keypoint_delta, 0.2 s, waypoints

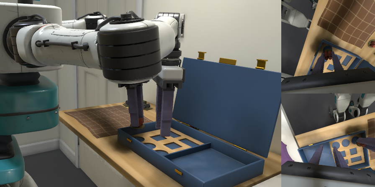R 66 257 705, 0 100 0, -16 0 99, 44. L 0 292 857, 11 99 -4, 39 0 92, 28. Base. Camera 364, 1 23 97, 100 -3 0

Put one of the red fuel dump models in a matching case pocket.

R499501500500500502501499502 L500508499489500472511500524 B500500500
